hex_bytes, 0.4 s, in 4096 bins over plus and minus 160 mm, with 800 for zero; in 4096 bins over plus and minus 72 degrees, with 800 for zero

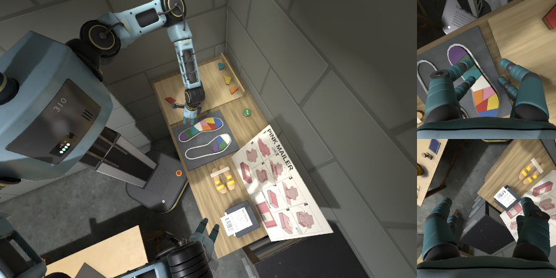R -54 618 -86, 0 100 0, 45 0 89, 112, tips 19 -66 131, 19 66 131, -19 66 131, -19 -66 131. L -152 889 459, -28 96 0, 2 0 100, 41, tips 19 29 131, 19 -28 131, -19 -28 131, -19 28 131. Base. Camera 975, -5 93 36, 100 5 0

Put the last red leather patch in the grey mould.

7FC7FE802800800800000800800800800800800800800800800800800BCEC4D95D74F828A17A1E800800800800800800800800800800800800800800800
